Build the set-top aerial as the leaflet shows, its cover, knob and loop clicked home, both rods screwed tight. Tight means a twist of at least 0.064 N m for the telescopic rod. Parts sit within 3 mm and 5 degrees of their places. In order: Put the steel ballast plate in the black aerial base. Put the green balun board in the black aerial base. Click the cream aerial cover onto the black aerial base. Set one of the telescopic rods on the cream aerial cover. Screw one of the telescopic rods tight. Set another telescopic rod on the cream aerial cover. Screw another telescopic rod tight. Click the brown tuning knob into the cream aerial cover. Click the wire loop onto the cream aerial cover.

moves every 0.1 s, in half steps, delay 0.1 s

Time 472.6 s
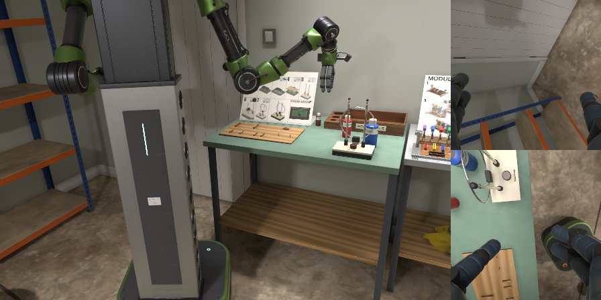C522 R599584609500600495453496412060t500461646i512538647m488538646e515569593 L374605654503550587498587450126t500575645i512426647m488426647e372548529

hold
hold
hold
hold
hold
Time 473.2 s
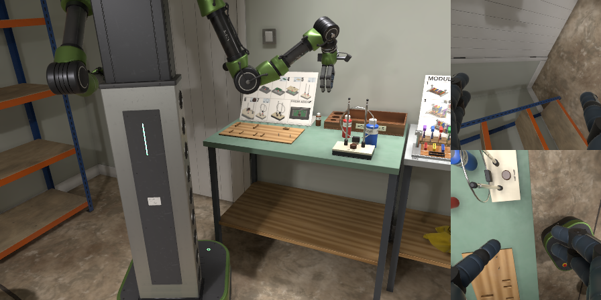C522 R599584609500600495453496412060t500461646i512538647m488538646e515569593 L374605654503550587498587450126t500575645i512426647m488426647e372548529

done
